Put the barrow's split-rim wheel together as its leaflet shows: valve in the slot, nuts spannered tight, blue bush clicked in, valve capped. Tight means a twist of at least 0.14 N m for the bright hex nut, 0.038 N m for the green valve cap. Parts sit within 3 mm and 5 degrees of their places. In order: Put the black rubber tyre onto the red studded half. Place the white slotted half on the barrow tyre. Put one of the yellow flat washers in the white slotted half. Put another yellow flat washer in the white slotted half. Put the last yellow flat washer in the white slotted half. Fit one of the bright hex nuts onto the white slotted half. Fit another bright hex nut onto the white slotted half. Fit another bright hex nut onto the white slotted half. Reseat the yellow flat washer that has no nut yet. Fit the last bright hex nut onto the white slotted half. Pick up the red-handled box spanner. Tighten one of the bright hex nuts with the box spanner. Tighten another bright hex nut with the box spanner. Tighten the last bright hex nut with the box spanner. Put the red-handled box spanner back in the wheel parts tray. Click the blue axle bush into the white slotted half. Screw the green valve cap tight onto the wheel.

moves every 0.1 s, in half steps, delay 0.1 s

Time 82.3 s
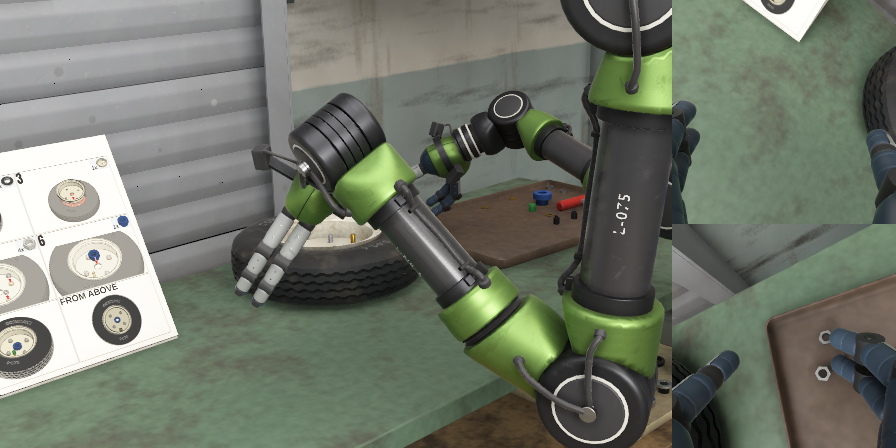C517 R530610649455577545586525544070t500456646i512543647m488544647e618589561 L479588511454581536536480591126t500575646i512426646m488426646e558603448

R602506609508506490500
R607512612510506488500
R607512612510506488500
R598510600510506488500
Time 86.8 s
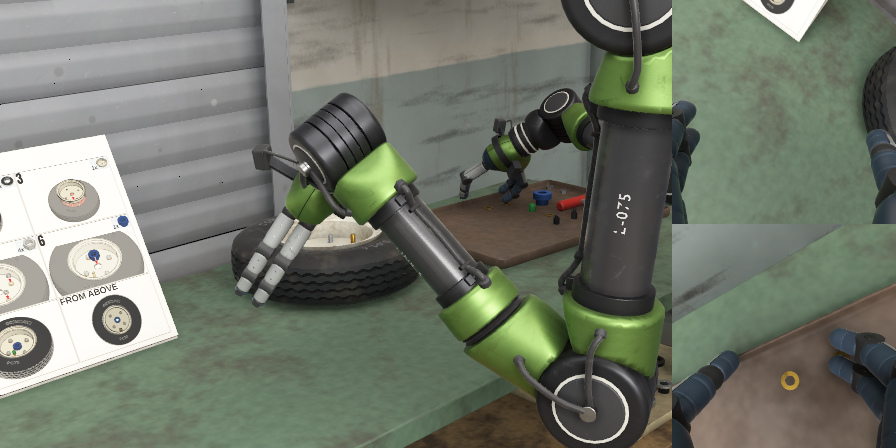C517 R566617685473577558595511529069t500456646i512543647m488542647e626582576 L479588512454581536536480591126t500575646i512426646m488426646e558603448

R586472551500508500500
R613484570500510500500
R622496575500510500500
R612498569500510500500
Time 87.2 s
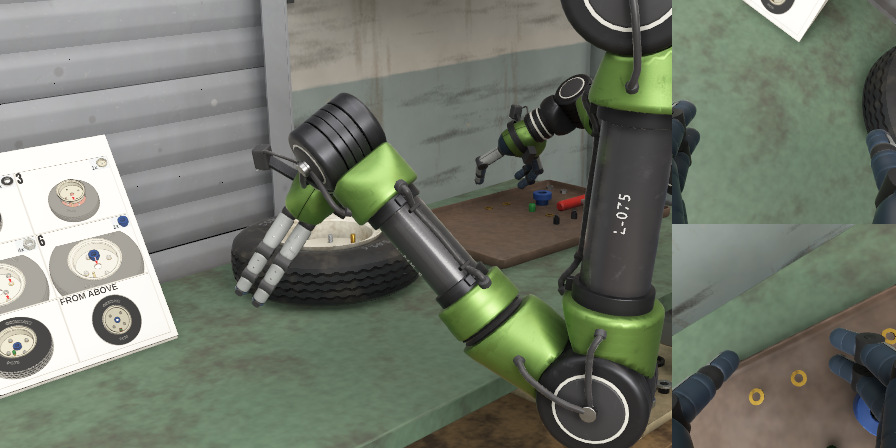C517 R577613692476577559596511525070t500456646i512543647m488543647e630580580 L479588511454581536536480591126t500575646i512426646m488426646e558603448

R579498545
hold
hold
hold
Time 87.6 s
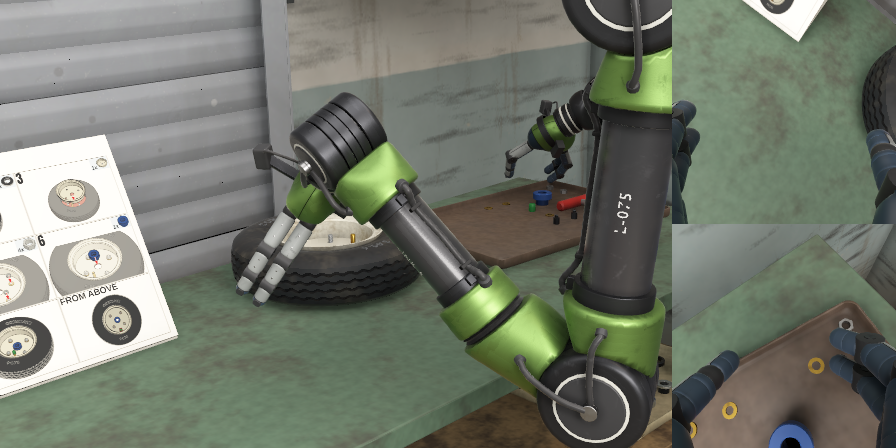C517 R592613701478577560597511521070t500456646i512543647m488543647e635575586 L479588512454581536536480591126t500575646i512426646m488426646e558603448

hold
hold
R483508497
R466516495
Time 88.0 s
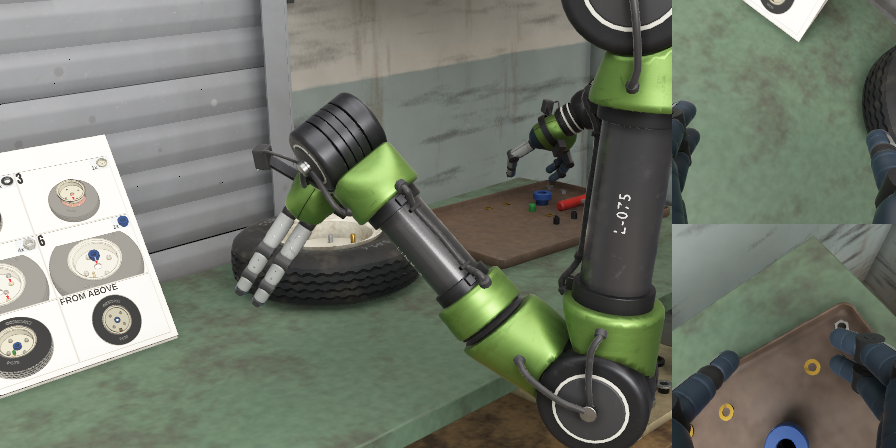C517 R592613702478577560597511521070t500456646i512543647m488543647e635575586 L479588512454581536536480591126t500575646i512426646m488426646e558603448

R462526496500502500500
R473528496
R487526497
R497520495
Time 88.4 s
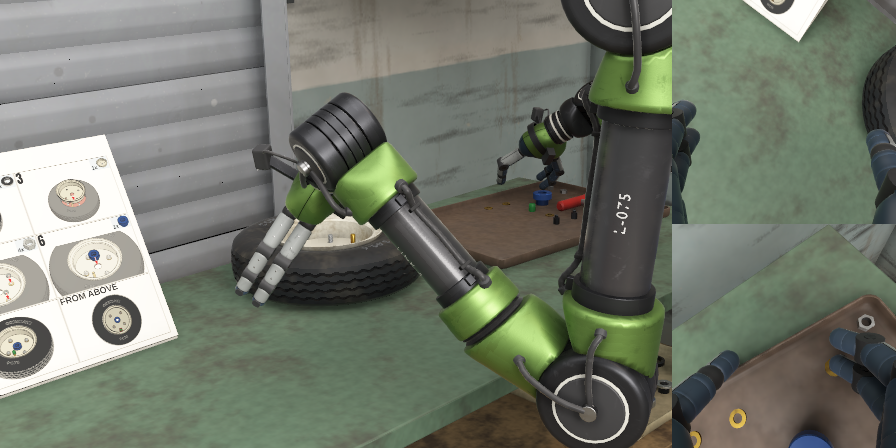C517 R587617701479577560597511520070t500456646i512543647m488543647e633575586 L479588512454581536536480591126t500575646i512426646m488426646e558603448

R507512486
R514504477
R515502476
R511498483m500501500
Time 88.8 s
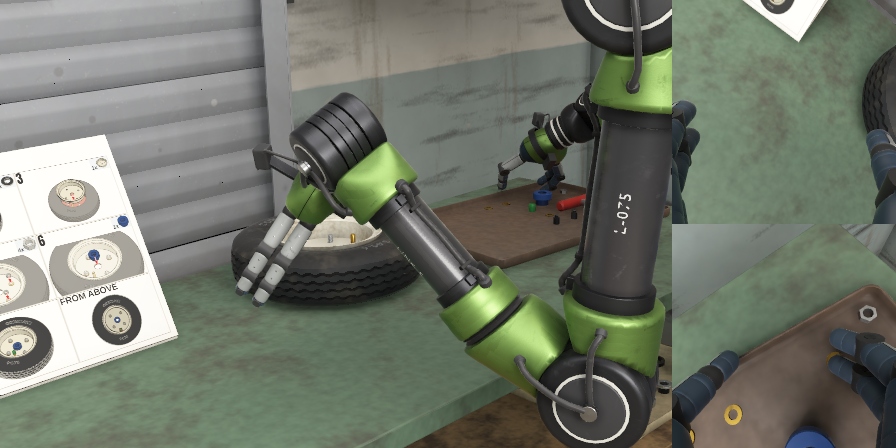C517 R588618700479577561597511520069t500456646i512543647m488542647e633576585 L479588511454581536536480591126t500575646i512426646m488426646e558603448

R507488492
R508474498
R526462509500504502500
R551458518502506502500
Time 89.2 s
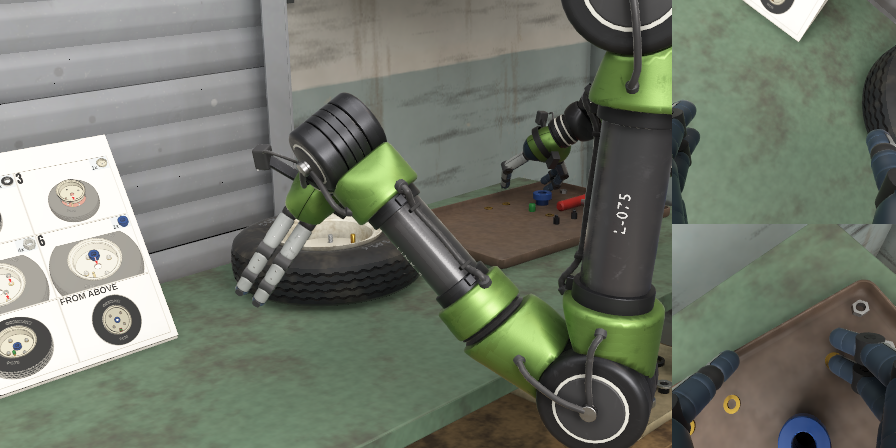C517 R589617699479577560597511520070t500456646i512543647m488543647e634578583 L479588512454581536536480591126t500575646i512426646m488426646e558603448

R575466527502508500500
R586476531500510500500
R569486526
R540492514
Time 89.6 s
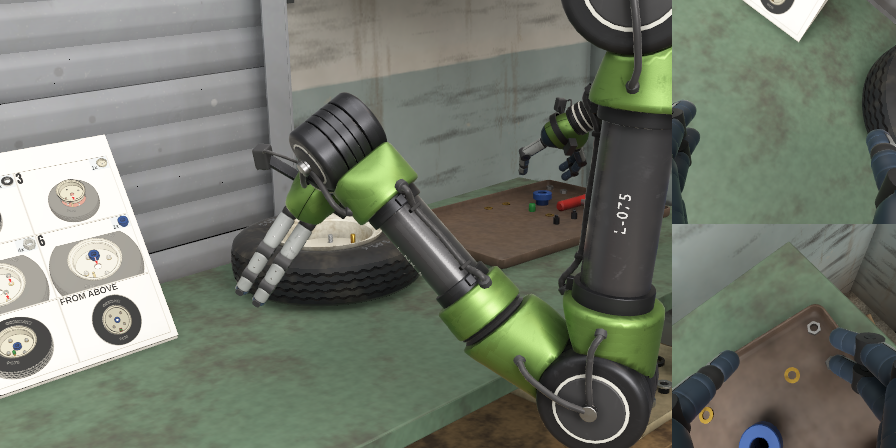C517 R600612703481576562598511516070t500456646i512543647m488543647e637577585 L479588511454581536536480591126t500575646i512426646m488426646e558603448

hold
hold
R502498498
hold
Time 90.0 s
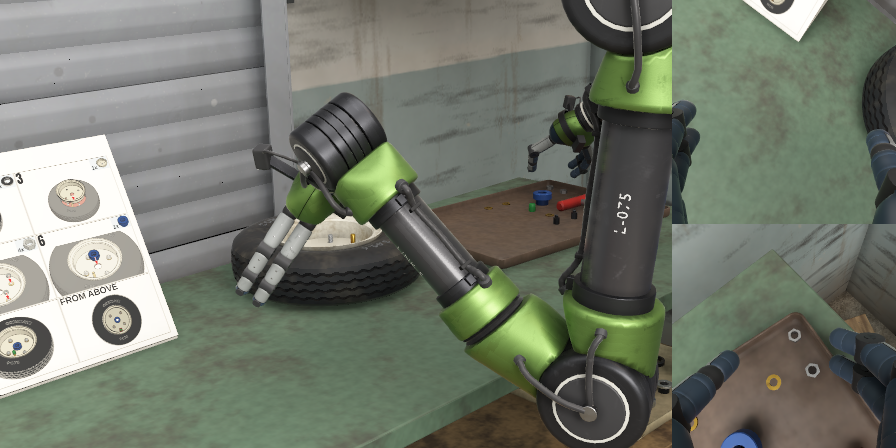C517 R604611704482577562598511515070t500456646i512543647m488543647e639575586 L479588512454581536536480591126t500575646i512426646m488426646e558603448

hold
R482508504500522500500
R465516509500540500500
R459524509500546500500
R471526506502538500500
